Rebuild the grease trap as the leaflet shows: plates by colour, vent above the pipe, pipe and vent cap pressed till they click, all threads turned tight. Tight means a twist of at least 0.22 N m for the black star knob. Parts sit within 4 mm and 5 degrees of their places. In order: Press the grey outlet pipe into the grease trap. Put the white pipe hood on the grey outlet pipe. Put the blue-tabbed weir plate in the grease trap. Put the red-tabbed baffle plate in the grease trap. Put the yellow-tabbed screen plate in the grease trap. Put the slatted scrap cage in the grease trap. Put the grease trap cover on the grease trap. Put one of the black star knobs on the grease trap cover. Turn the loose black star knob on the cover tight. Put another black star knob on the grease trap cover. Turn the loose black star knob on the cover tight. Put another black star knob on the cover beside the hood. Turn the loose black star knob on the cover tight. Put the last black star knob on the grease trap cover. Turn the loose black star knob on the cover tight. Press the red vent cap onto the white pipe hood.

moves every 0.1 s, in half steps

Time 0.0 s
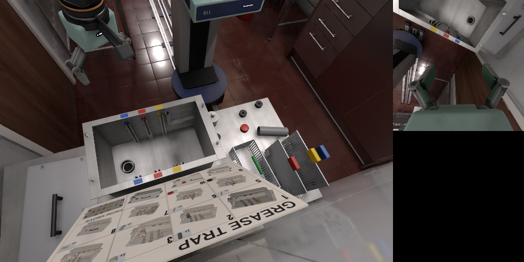C566 R456592327490599499434493425096e470544349

R500500500500500500464
R506510492497502497500
R517526479493506491500
R533548464487512485500
R550566450482518480500
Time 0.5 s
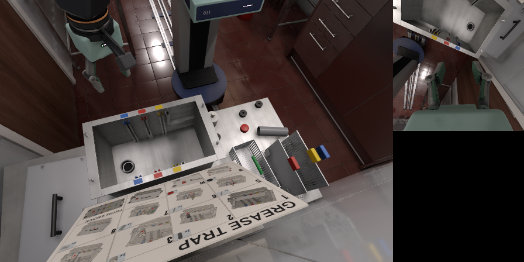C566 R459597322495600495430493429060e471547347

R569578449479524477500
R584582453477530477500
R597576468478534479500
R608568484479538485500
R613560501485542490500
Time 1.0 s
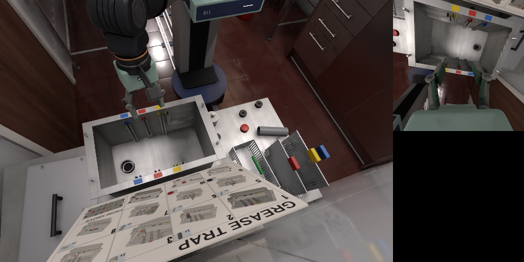C566 R479614315506598479414494449060e481563349

R619550516488544493500
R620542528491544496500
R621538537493544498500
R622534540496544499500
R620532541496544499500
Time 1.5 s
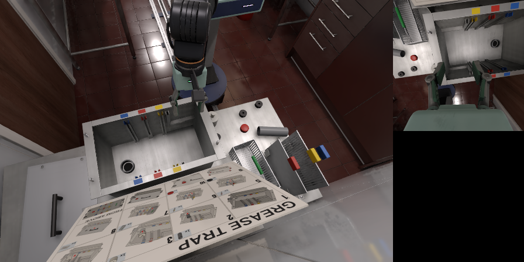C566 R505623321500596472402494480060e506573360

R621534537496546499500
R618538529493546498500
R613544518489544499500
R607548503485542498500
R598552487481540499500
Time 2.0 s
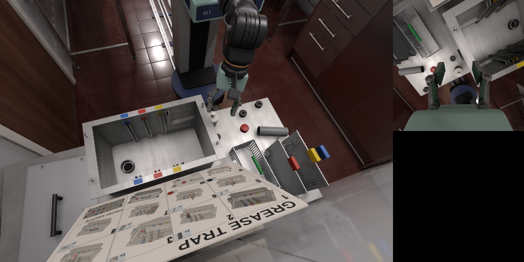C566 R530632326490594467401494514060e532582369

R587556469475538501500
R573558448470534502500
R558562432466530503500
R542564415462524505500
R528564401460520507500
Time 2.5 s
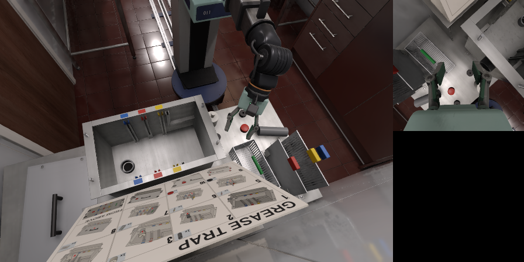C566 R544645313477583449408498538060e551597367

R515562392459514510500
R501558387459510510500
R496550399463506508500
R494538419471504508500
R495526445481502505500
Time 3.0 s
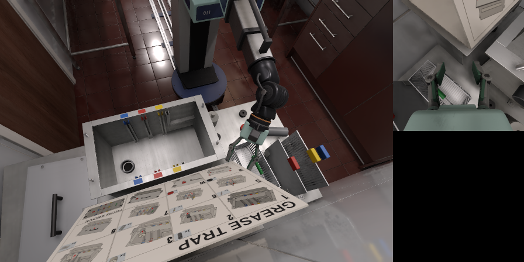C566 R545656293469567432410503544060e557616356

R496514470
R496506487494500502500
hold
hold
hold
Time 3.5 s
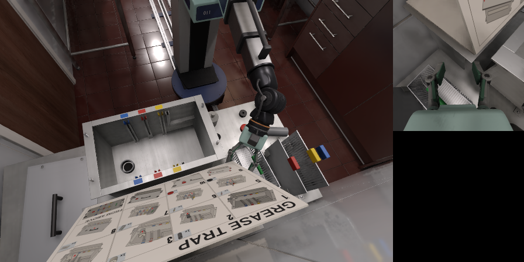C566 R544658289468563429410504544060e557619353

R504500507500492500503
R511502516502484501503
R516502527502472501503
R522502533502464501500
R525502539502458501500
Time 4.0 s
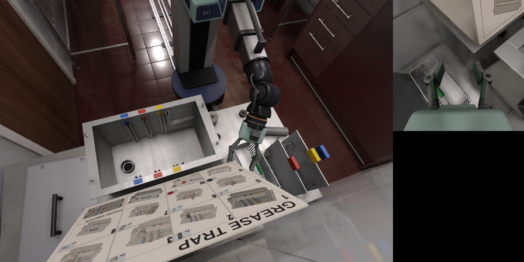C566 R547658293480563425404503528063e555619359

R528502540501454502500
R527502538501454502500
R525504539502454501500
R527506538502452501500
R527506538502452501500
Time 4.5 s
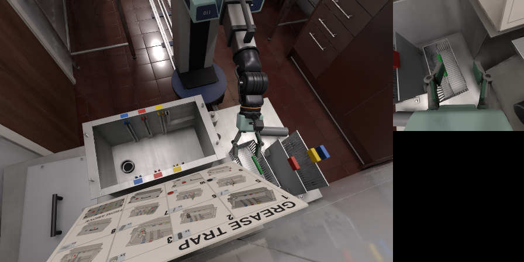C566 R553659302505564424400501494063e547619369

R527506538502452501500
R527508538502452501500
R527508538502452501500
R525508537502454501500
R527508536502454501500
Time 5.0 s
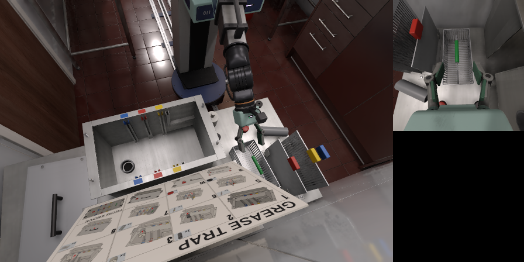C566 R558660309528566430407500463063e540620374

R527510536501452502500
R527510538501452502500
R529510537502452501500
R529512537502452501500
R529512537502454501500
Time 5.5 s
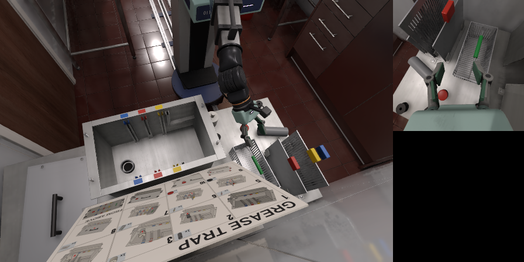C566 R564663317549567445426500433063e535621373

R530514539501454502500
R530514539501454502500
R530516539502452501500
R532516539503452503500
R532518539503452503500
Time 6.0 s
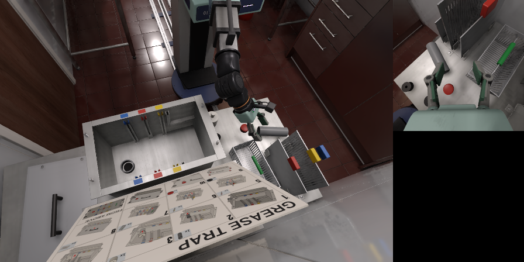C566 R572666327565569468457499410063e533623370

R534518540501454504500
R532520541502454501500
R532520539502456501500
R526516532502464501500
R519512524501472502500
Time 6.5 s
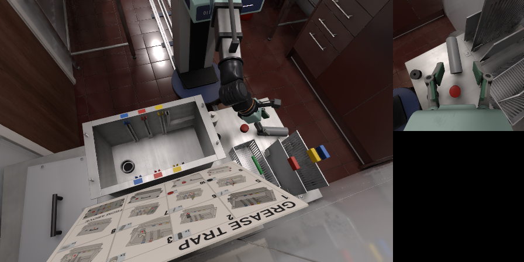C566 R578670335570570491487500401063e536626365

R513506515501482502500
R506504507
hold
hold
R504516501500496500500
